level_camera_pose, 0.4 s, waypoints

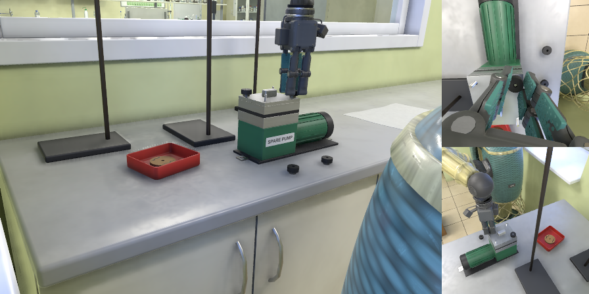R 173 148 886, 0 100 1, 25 1 -97, 21. Camera 320, 1 32 95, 100 -2 0
R543537472500600501525501403021

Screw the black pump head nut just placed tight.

R543538472500600501502501400032
